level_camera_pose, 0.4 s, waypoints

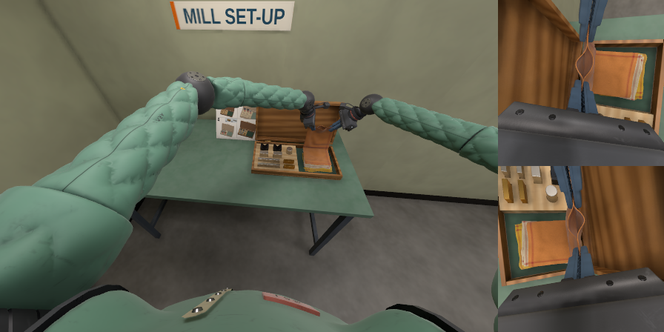R 450 539 765, -44 84 32, 2 -35 94, 3. L 353 539 775, 49 85 22, -19 35 -92, 3. Base. Head 3 47. Camera 1588, 0 74 67, 100 1 0
R612635441456584532502465594003 L588635444549585522481535408003 B500500500 E500500

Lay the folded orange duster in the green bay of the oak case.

R611655418458577548501448585000 L586655421550578538482552417000 E501499
